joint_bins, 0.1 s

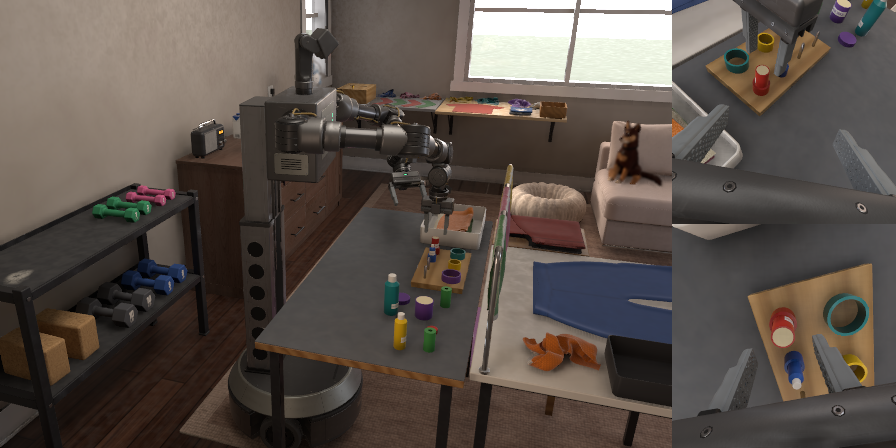R joints 89 -3 -112 74 -68 5 87, 536 -8 116, 1 0 -100, 99 -14 1, 57. L joints 70 53 -99 130 -22 -23 75, 434 113 179, 32 -71 -63, -91 -41 0, 107. Torso joints 788. Base. Camera 524 -2008 906, -16 92 -36, 98 18 1

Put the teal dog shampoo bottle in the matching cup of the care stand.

132 137 131 141 125 128 131 142 128 128 128 128 128 128 128 249 128 128 128 128
